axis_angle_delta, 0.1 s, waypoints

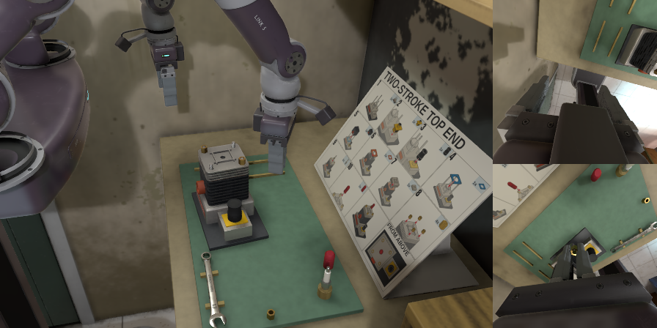R 494 -35 184, 0 0 -100, -46 -89 0, 12. L 301 267 220, 0 0 -100, 9 -100 0, 94. Base. Camera 291 -697 677, 17 80 -58, 98 -21 0

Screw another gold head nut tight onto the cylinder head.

right position: -1.4 3.0 1.0; rotation: 0.03 0.04 1.00 10.4; gripper: 0.8
left position: 0.0 0.0 0.0; rotation: 0.31 0.42 0.85 0.8
base: 0.0 0.0 0.0
